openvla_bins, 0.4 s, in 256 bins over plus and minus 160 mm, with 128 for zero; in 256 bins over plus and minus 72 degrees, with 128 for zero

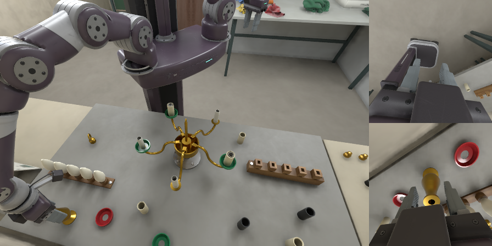R -412 282 538, 3 64 77, -85 -39 36, 55. L 327 -479 843, 2 65 76, 55 63 -55, 42. Base. Camera 670, -3 -65 -76

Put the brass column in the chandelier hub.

128 129 129 128 128 128 150 128 128 128 128 128 128 115 128 128 128
